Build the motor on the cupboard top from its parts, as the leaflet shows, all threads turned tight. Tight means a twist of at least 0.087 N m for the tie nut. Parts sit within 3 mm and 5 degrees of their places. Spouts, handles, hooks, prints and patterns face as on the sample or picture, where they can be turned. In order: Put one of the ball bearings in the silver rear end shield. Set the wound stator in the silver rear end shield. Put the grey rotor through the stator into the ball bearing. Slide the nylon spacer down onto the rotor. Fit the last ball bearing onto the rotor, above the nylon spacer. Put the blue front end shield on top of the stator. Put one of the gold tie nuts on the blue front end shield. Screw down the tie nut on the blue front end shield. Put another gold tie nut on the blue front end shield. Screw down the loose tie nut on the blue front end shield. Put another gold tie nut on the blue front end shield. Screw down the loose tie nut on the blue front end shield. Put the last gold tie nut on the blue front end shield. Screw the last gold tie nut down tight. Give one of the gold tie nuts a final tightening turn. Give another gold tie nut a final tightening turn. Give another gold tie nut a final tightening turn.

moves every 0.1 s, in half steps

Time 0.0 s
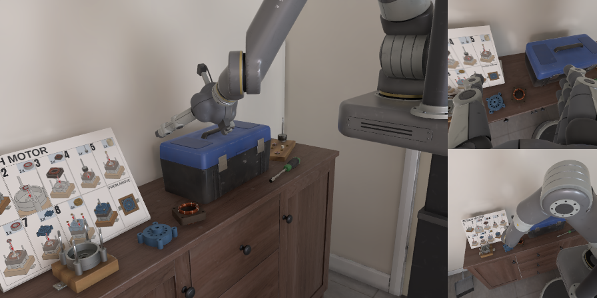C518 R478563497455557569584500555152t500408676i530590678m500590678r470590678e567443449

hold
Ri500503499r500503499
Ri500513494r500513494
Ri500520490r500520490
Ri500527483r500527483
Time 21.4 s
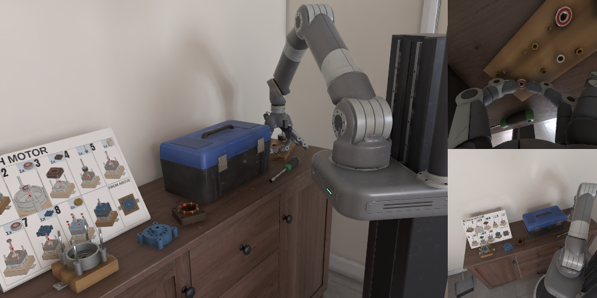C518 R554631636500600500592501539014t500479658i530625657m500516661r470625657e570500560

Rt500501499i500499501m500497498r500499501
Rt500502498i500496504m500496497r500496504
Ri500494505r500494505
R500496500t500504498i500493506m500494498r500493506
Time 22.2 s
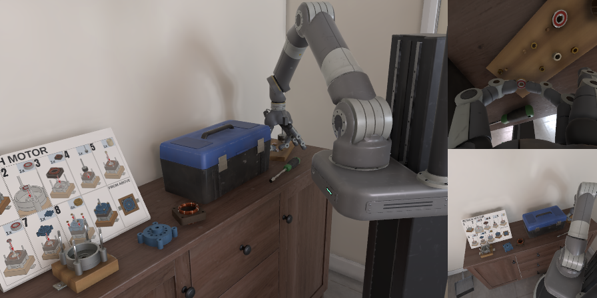C518 R554627636500600500592501539014t500479658i530611668m500516660r470611668e570499559

R500450500i500492505r500492505
R500452498
R500476500i500494504r500494504
hold
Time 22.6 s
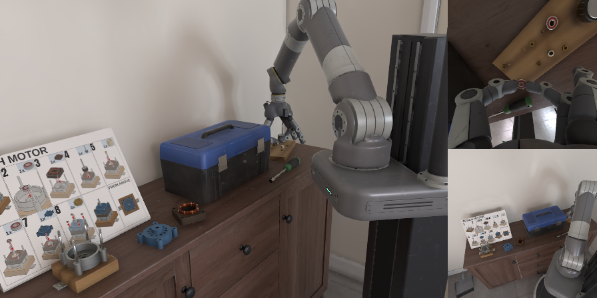C518 R554620636499600500592500539014t500479658i530603673m500516660r470603673e570495555

hold
Ri500500499r500500499
R498490496
R493474491i500500499r500500499
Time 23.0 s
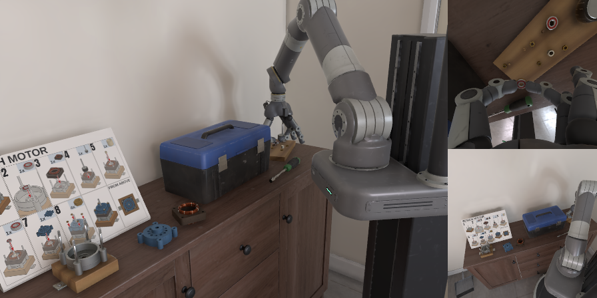C518 R553618635500600500592501539014t500479658i530601673m500516660r470601673e570495555

R488448483500498500500i500495502r500495502
R481424474
R473406465504496500500i500494503r500494503
R470398461510496501500e510438425
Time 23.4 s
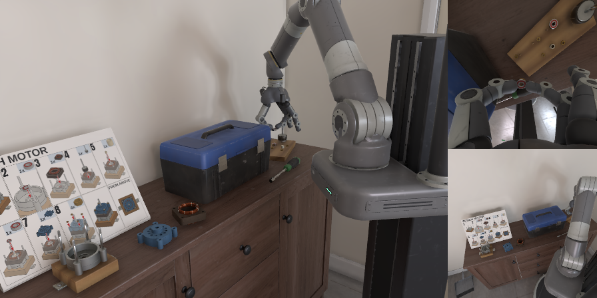C518 R548601629499600503591500541014t500479658i530596676m500516660r470596676e569486545

R468394456516496504500
R471396455519496506500
R465402448523494508500
R458410439527494511500
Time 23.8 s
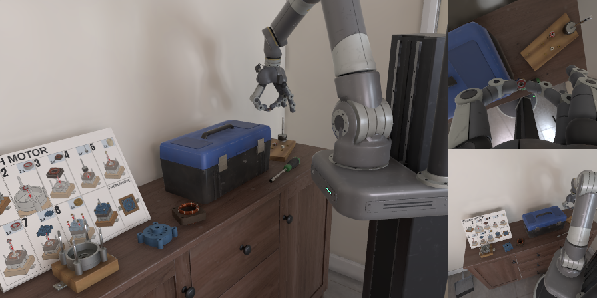C518 R541578618493598520590497544014t500479658i530594677m500516660r470594677e573471522

R451420431527494513500
R446432424527494513500
R442446418523494514500
R439456413518494516500
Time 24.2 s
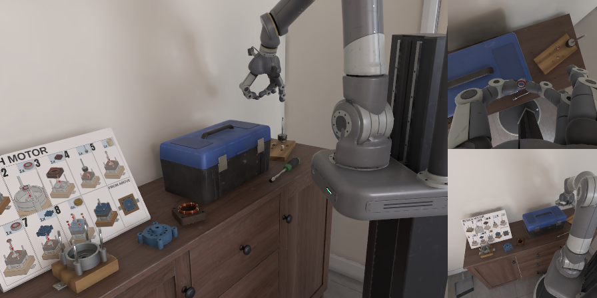C518 R528564601482591538588498547014t500479658i530594677m500516660r470594677e580464495

R435468411512492515500
R433478409507492515500
R431486408501490512500
R431492408495490510500
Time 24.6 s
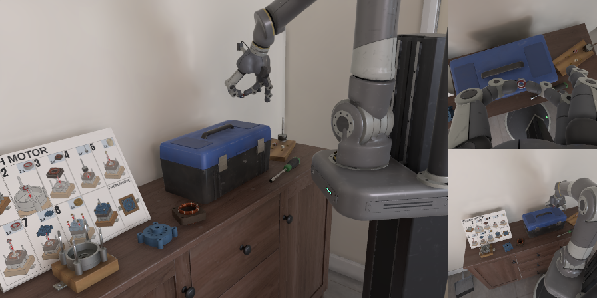C518 R513559581470586541585504553014t500479658i530594677m500516660r470594677e587464479

R431498410491490509500
R431500410491490509500
R431500408491490507500e504502478
R429498408491490507500
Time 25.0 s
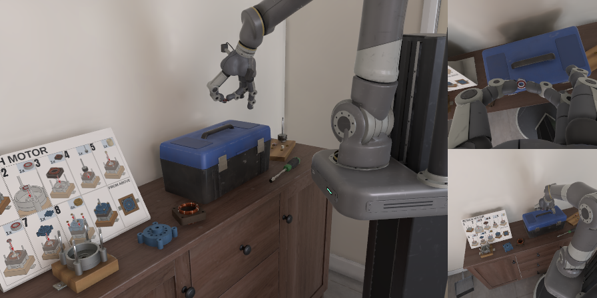C518 R497559560463586534580512558014t500479658i530594677m500516660r470594677e589464472

R429500410489488507500
R431502408489488507500
R431500408489490507500
R429500408489490507500
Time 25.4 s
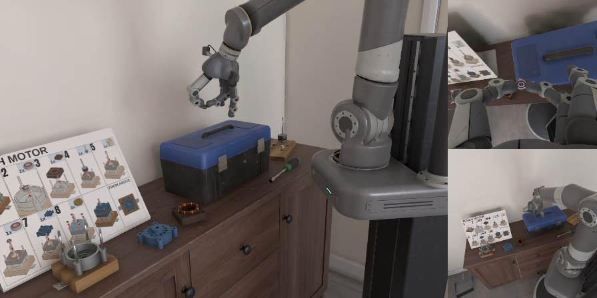C518 R481559539456587524575520563014t500479658i530594677m500516660r470594677e590464471

R429500410489490505500
R431500410489490505500
R429502408489490505500
R429504408490490503500
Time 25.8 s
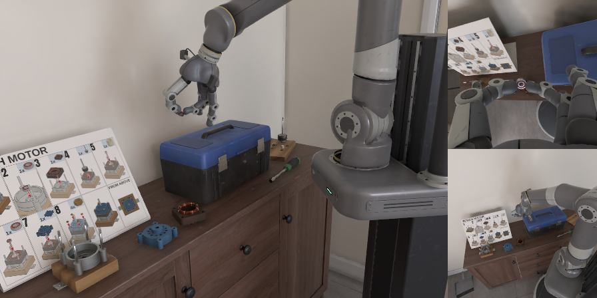C518 R466559518452587515570527566014t500479658i530594677m500516660r470594677e586464475

R429510410488490499500
R429518412489490493500
R431526414489490487500
R434530417492492481500
